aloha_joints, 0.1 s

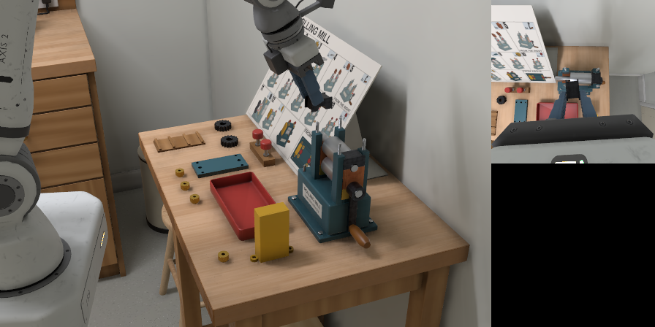R joints -22 11 110 -2 35 2, 560 199 1122, 38 13 -91, 36 -93 2, 26. Torso joints 528. Base. Camera 396 -794 1551, 4 87 -49, 100 -6 -3
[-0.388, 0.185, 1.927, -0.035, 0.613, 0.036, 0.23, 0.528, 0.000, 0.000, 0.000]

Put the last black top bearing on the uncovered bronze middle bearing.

[-0.437, 0.256, 1.843, -0.112, 0.610, 0.229, 0.00, 0.528, 0.000, 0.000, 0.000]
